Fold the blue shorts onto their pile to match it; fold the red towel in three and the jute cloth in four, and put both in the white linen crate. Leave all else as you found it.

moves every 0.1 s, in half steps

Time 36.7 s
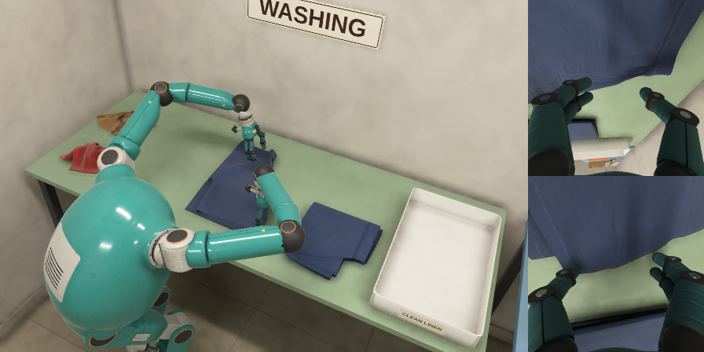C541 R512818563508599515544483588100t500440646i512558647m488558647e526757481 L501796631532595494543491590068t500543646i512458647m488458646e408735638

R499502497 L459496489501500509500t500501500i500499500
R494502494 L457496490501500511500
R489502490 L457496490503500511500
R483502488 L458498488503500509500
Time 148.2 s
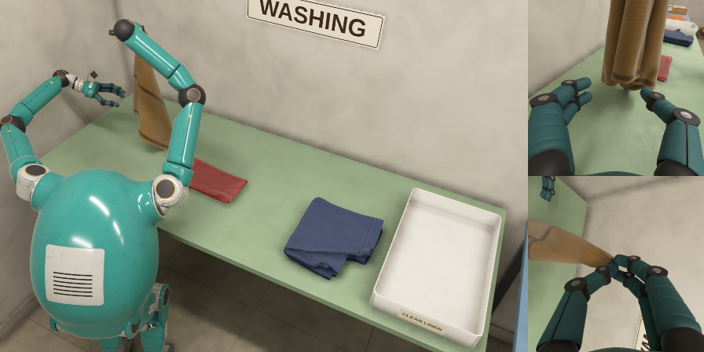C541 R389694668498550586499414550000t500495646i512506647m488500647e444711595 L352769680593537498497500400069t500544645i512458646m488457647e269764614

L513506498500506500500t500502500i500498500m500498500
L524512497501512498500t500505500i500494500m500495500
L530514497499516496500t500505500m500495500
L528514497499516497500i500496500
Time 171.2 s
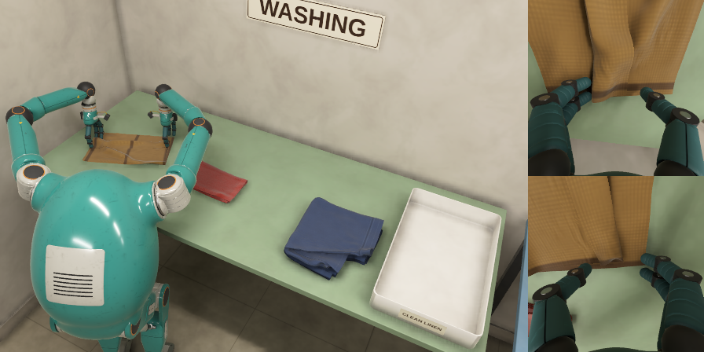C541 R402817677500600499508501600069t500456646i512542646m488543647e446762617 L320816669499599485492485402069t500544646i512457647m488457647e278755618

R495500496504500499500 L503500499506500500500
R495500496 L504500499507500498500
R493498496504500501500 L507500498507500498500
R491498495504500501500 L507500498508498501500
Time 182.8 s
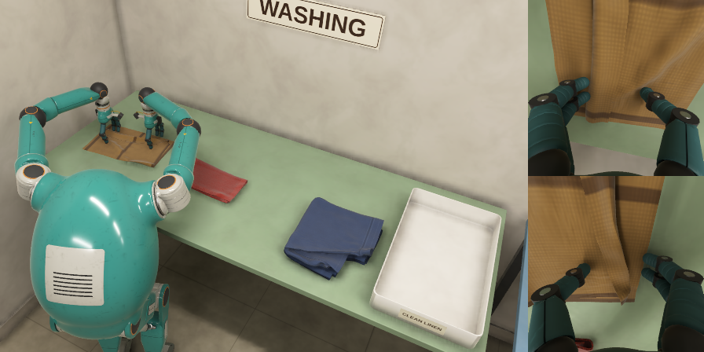C541 R386820678501600504525496597074t500454645i512545647m488545647e434764619 L334819684501600505476505403071t500543646i512455647m488455647e288758623

R502500507 L502502507t500501500
R500500506 L502502507500500500500
Lt500501500
Lt500501500
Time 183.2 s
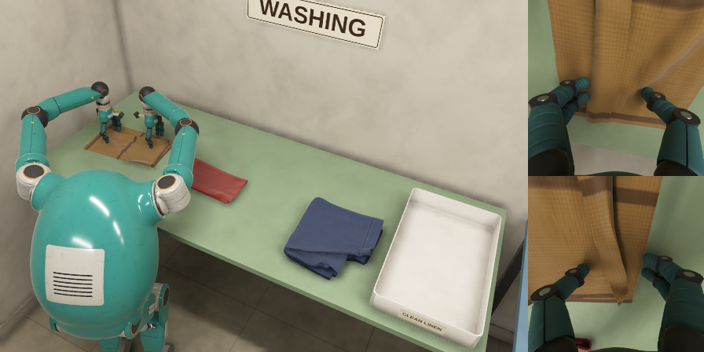C541 R386820679501600504525496597075t500453645i512545647m488545647e433764619 L334819685501600504475505403073t500545645i512455647m488455647e289759623

Lt500501500
hold
R502498501 L499500502t500501500
R502482501 L498486499504498499500t500502500
R500466500502500501500e500476500 L500470500509494499500
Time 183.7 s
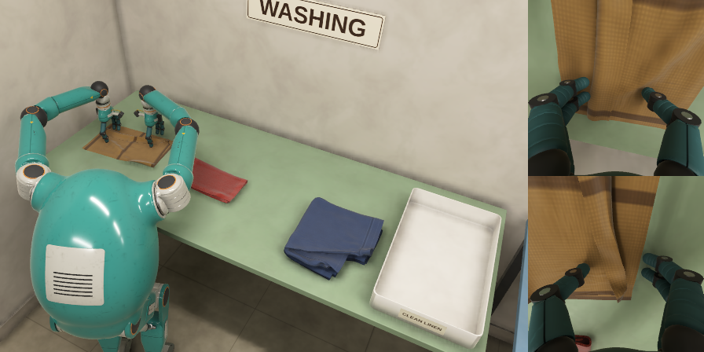C541 R386817679501600504525496597075t500453645i512545647m488545647e433763619 L334817685501600507477507403074t500546645i512455647m488455647e288758623

R498460499504498499500e503472497 L500464500509492497500t500501500e485472489
R501464498e503476497 L501466498509492497500e486476491
R505470497503498499500 L501472498509492497500e482484490
R512474496503498499500 L508480496509490497500
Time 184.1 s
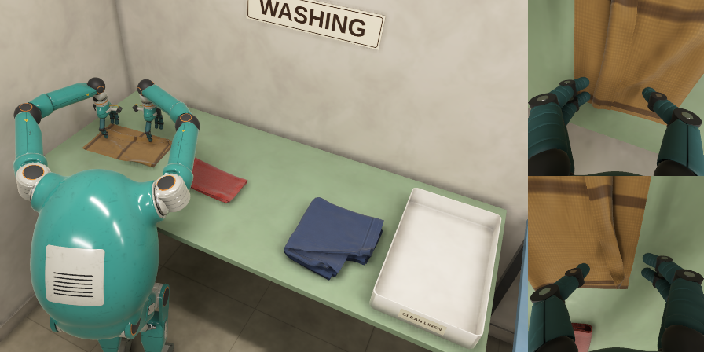C541 R387810679502600507523493597075t500453645i512545647m488545647e434758618 L334810685503599514483515403075t500547645i512455647m488455647e285753621

R530476487502496501500 L521482492509488497500
R549478478502496501500 L536484487508486496500
R571480469502496501500 L550484483508486494500
R584482462502496501500 L560488478510486495500
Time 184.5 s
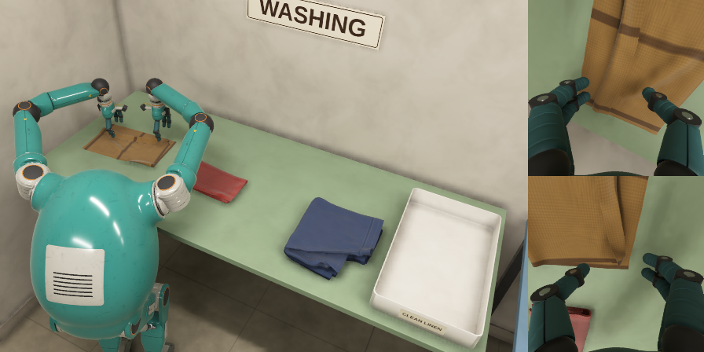C541 R399805673501600509520491598075t500453645i512545647m488545647e448755616 L343807683504598522494522403075t500547645i512455647m488455647e285751620

R592484457500496500500 L569490476509486497500
R593484455501496498500e593488459 L573490476509486497500
R590488458501496498500e586490455 L573494478508486496500
R584488462500496500500e576490453 L571498477508486496500
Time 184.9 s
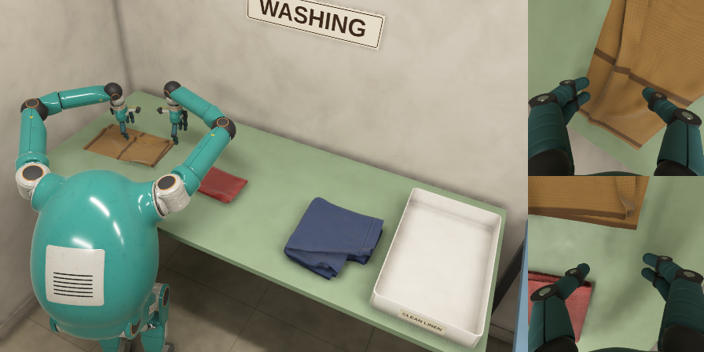C541 R419802664501599510517489598075t500453645i512545647m488545647e469754607 L359805678504596529505529404075t500547645i512455647m488455647e292749622

R581490464500496500500 L578502479508488496500
R582492462502496501500 L588508483506490496500
R585494460502496501500 L597510486505490497500
R584492462503496499500 L601512489505490497500
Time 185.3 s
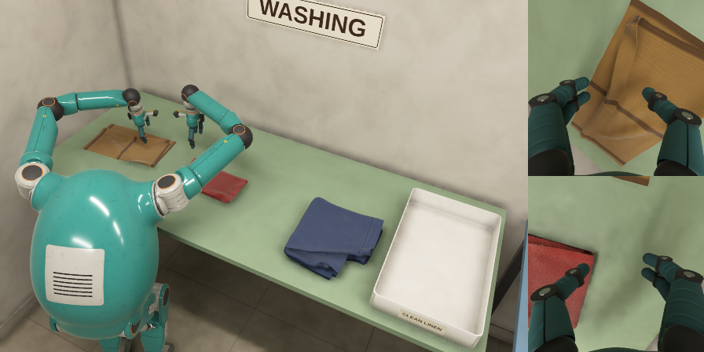C541 R437800656501599512514488598075t500453645i512545647m488545647e485753595 L379807675503594534513533407075t500547645i512455647m488455647e306749625

R573494465501496498500 L591516492505490497500e587504503
R557494473500496500500 L577516498505490497500
R535498484500498500500 L550514502503492497500
R517500493503498499500 L527514507503494499500
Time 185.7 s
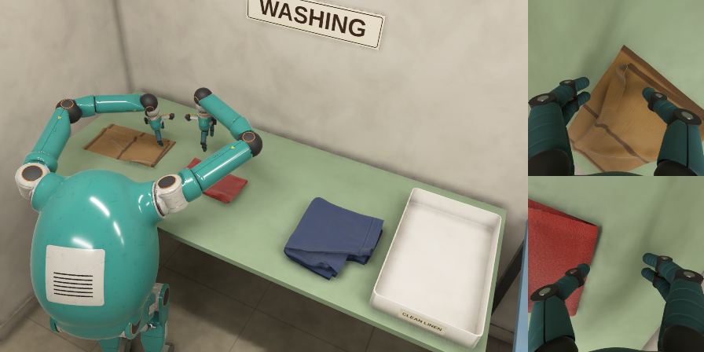C541 R448799651501599513512487598075t500453645i512545647m488545647e493753586 L393810675503593537520535409075t500547645i512455647m488455647e322750625

L511516512503496499500
R500498500500500500500 L507518511501496498500
L504518508500496500500
R500500500 L503516505
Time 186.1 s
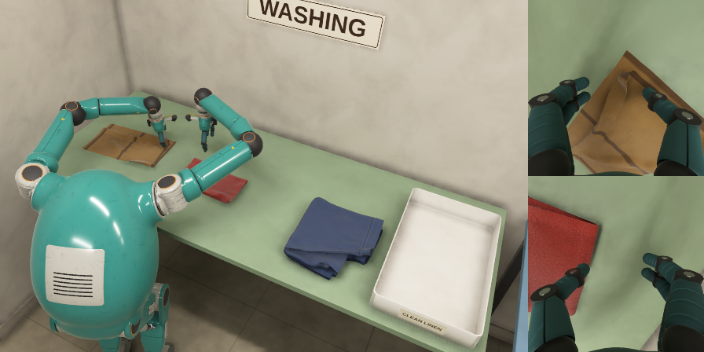C541 R449799651501599514511486598075t500453645i512545647m488545647e494753585 L395814677502593537523536410075t500547645i512455647m488455647e325753625

L501508503500498500500
hold
L498500499
hold
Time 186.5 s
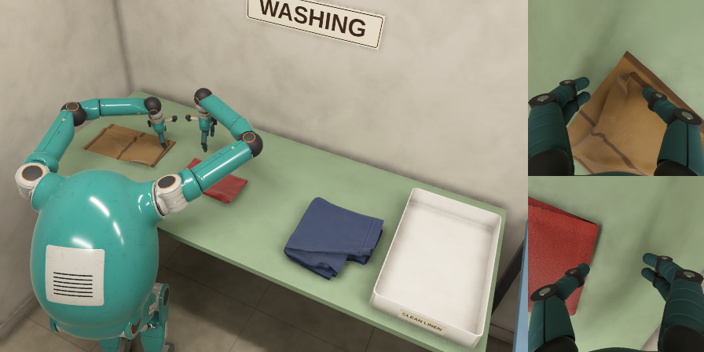C541 R449799651501599514511486598075t500453645i512545647m488545647e494753585 L394814677501593537524536410075t500547645i512455647m488455647e326753625

L499500502
L501500509
L503502518500498500500
L503502522
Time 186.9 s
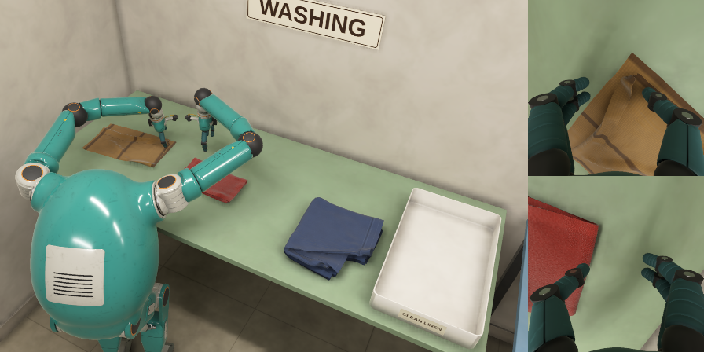C541 R449799651501599514511486598075t500453645i512545647m488545647e494753585 L395814679501593537525536410075t500547645i512455647m488455647e327754625

L501500521500498500500
L499500521500498500500
L497500522500496500500
L495502522
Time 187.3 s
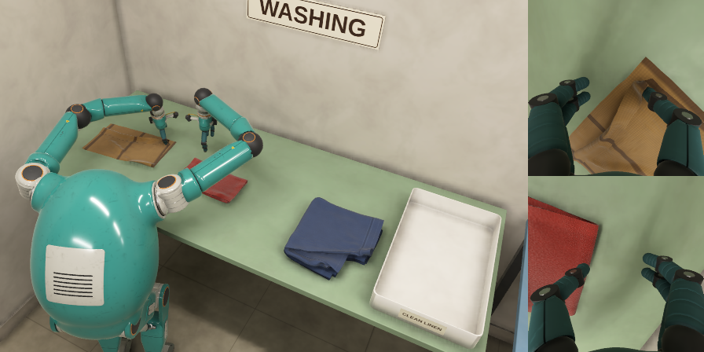C541 R449799651501599514511486598075t500453645i512545647m488545647e494753585 L394814684500593537527536410075t500547645i512455647m488455647e330756625

L495502522500496500500
L494502523500492500500
L493500523500490500500
L488500523502488501500
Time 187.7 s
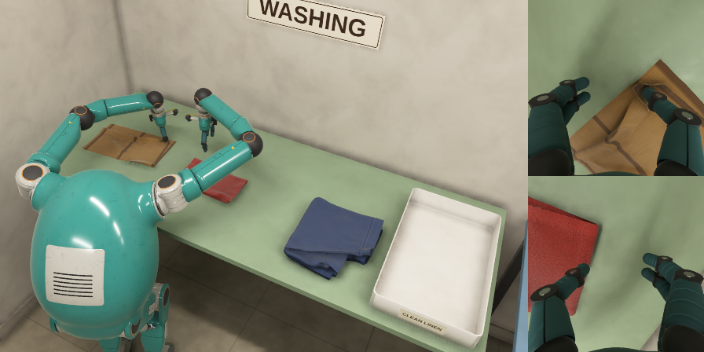C541 R449799651501599514511486598075t500453645i512545647m488545647e494753585 L393815689498593537532535412075t500547645i512455647m488455647e333757625

L486500523503486499500
L483502520501486498500
L479500518500486500500
L478500516500486500500
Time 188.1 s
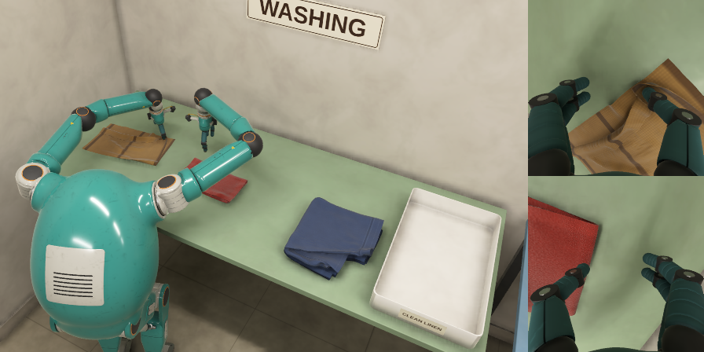C541 R449799651501599514511486598075t500453645i512545647m488545647e494753585 L388815693495593537541536416075t500547645i512455647m488455647e334758624

L475500513500484500500
L469500511499484502500
L466500508499484502500
L465500505500482500500
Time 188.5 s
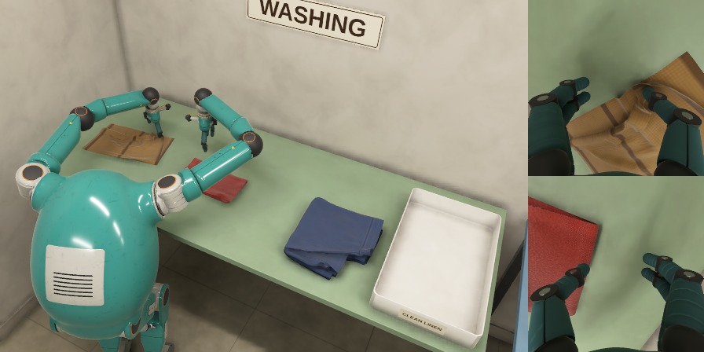C541 R449799651501599514511486598075t500453645i512545647m488545647e494753585 L383815695490593536550536421075t500547645i512455647m488455647e333758625

L463500505500484500500
L476500503499490502500
hold
hold
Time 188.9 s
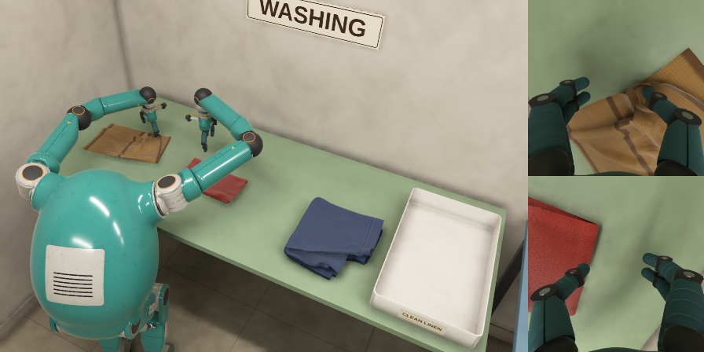C541 R449799651501599514511486598075t500453645i512545647m488545647e494753585 L377815696487593535556536425075t500547645i512455647m488455647e330758625

hold
hold
R496500499498492499500t500504500i500496500m500496500e497494501 L506476494t500496500i500504500m500504500
R493500496496484499500t500512500i500488500m500488500e494490504 L512456489t500488500i500512500m500512500
R488500492497482497500t500512500e494494506 L510450489t500488500
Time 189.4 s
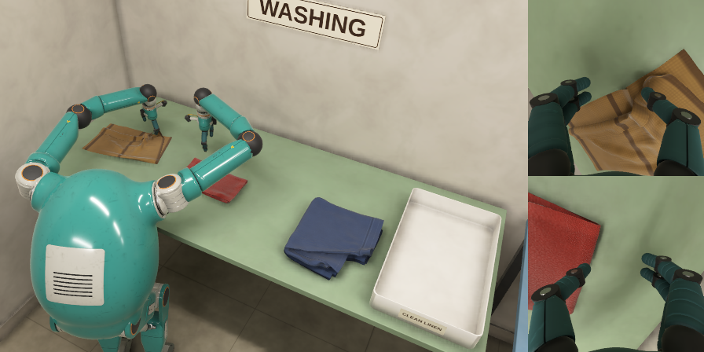C541 R448799650501599513505487599067t500457646i512542647m488542647e494751585 L379810695487593535556536425068t500543646i512458647m488458647e331755625

R484500491497482497500t500512500i500488500m500488500e496504507 L504460489t500488500i500512500m500512500
R480500491496478499500t500502500i500498500m500498500e492504512 L496470488499496497500t500498500i500502500m500502500
R476500490494474498500t500507499i500494499m500494499e492500510 L488482486495492496500t500493499i500506499m500506499
R468500489494470498500t500501500i500499500m500499500e489498513 L471486484494488494500t500499500i500501500m500501500
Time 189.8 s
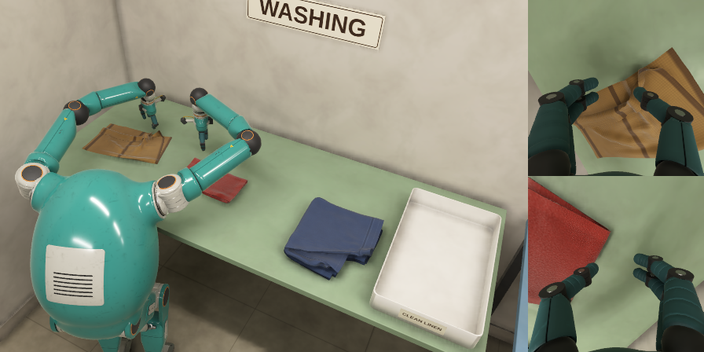C541 R444799648501600510489490599049t500466645i512532647m488532647e492752587 L378803692488594533559534426049t500534645i512468647m488467647e328751624

R462502488494468498500t500507499i500494499m500494499 L455490483492486493500t500493499i500506499m500506499
R452502486494466498500t500501500i500498500m500498500 L439492480490484491500t500499500i500502500m500502500
R446502486496466501500t500506499i500496499m500496499 L430494477489484490500t500494499i500504499m500505499
R439504486496466501500t500499500i500500501m500500501 L420494476488484492500t500501500i500499500m500500501
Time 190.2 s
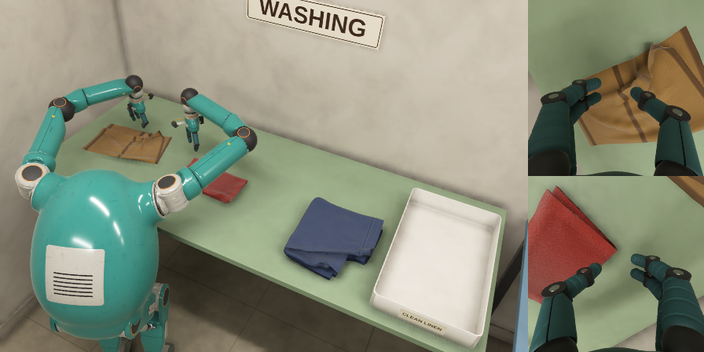C541 R435799646500600506467494594040t500471645i512529646m488528646e488752592 L368801688490596527568526431041t500529645i512472646m488471646e314749625

R437506486494466498500 L416494473490482492500i500499500
R437506488494466498500 L414496472490482491500
R434506489494466498500 L417496471489484490500t500501501
R435506491494464498500t500499501e460498533 L425498471490484492500e428492481
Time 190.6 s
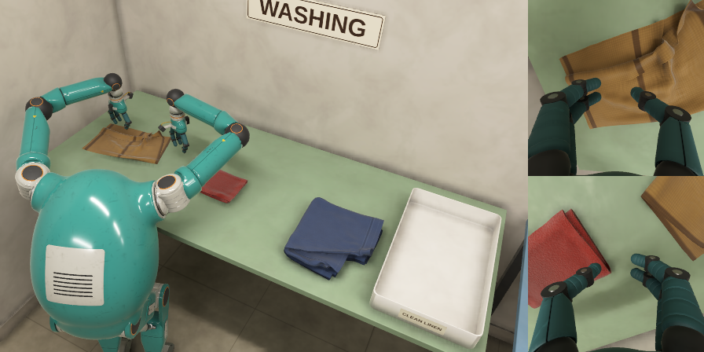C541 R419801642500600502441499581041t500470645i512529647m488529647e480753599 L348800680495598518578515440042t500530645i512471646m488471647e294748622

R437508492496464501500 L434500470489484494500m500500499
R441510495497466501500 L440502470489482494500
R440514497500466500500 L445510469490482497500
R437516498500466500500 L449516470492482498500
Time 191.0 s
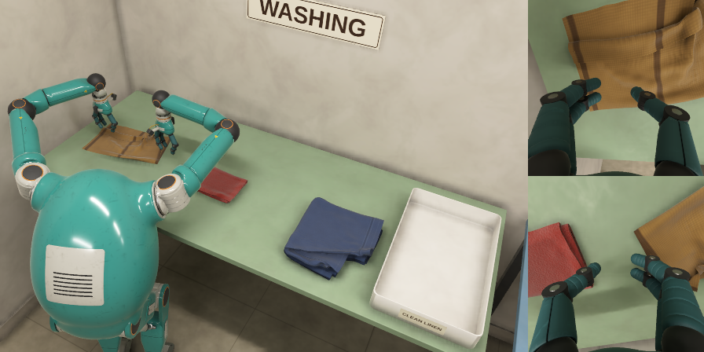C541 R408802641500600500424500565042t500470646i512529647m488529647e471754606 L336801674497599511585508449041t500530646i512471646m488471646e281747617

R435520498500466500500 L451520469490484497500
R435524500500466500500 L454526468490484497500
R434526502500466500500e447510527 L454530466490482497500
R434526503500466500500e444506524 L456532467492482498500
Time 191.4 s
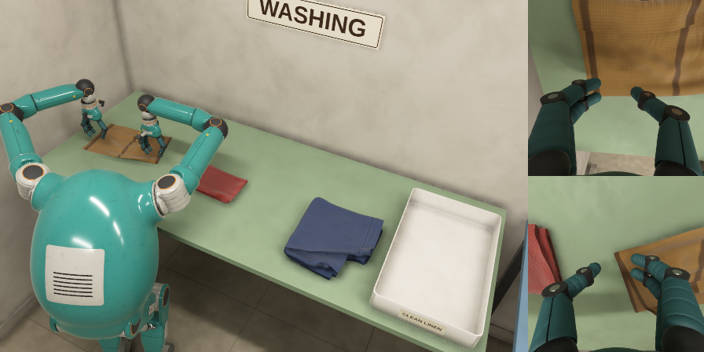C541 R391808640500600499408501540042t500470646i512529647m488529647e460757612 L324807666499600504592503461041t500530646i512471646m488471646e271749612

R437524505502468501500 L460532468492484498500
R461516502502480501500 L475520479494490498500
R487506500499492502500 L492508493
hold
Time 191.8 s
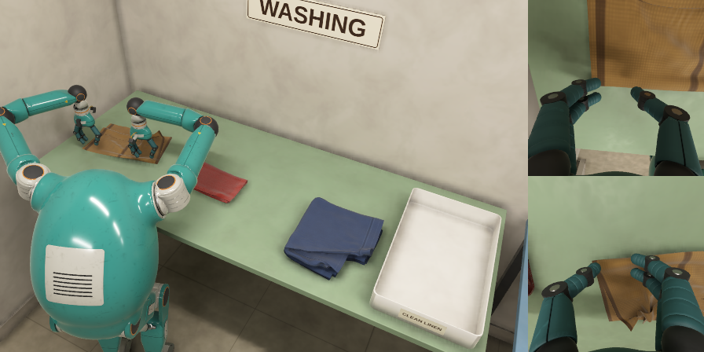C541 R383811641500600500403500525042t500470646i512529647m488529647e452758615 L318811661500600500595500469041t500530646i512471646m488471646e265751609

hold
R503508509500498500500 L497508503
R505518518500494500500 L496518507
R506522519500492500500 L495520509
